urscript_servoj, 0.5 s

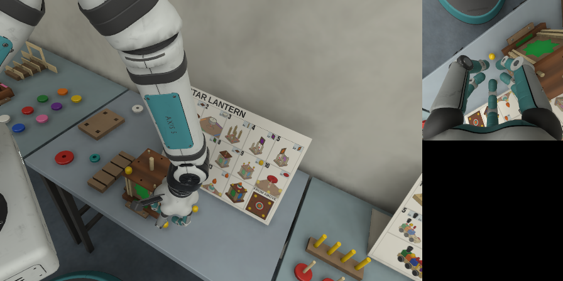R joints 12 33 131 26 24 -65, 416 -31 102, -6 20 -98, 88 47 4, 30, tips 0 -23 146, 22 -7 147, 14 19 146, -14 19 146, -22 -7 146. Torso joints 784. Base. Camera 214 -346 755, 50 51 -70, 79 -59 13
servoj([0.2140, 0.5767, 2.2786, 0.4538, 0.4206, -1.1307])
rq_move(206)
set_thumb([0.000, -0.023, 0.146])
set_index([0.022, -0.007, 0.147])
set_middle([0.014, 0.019, 0.146])
set_ring([-0.014, 0.019, 0.146])
set_little([-0.022, -0.007, 0.146])
set_torso([0.784])
set_base([0.000, 0.000, 0.0000])

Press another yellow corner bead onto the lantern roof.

servoj([0.2078, 0.6928, 2.2483, 0.5863, 0.3471, -1.3183])
set_index([0.022, -0.008, 0.147])
set_base([0.000, 0.000, -0.0001])
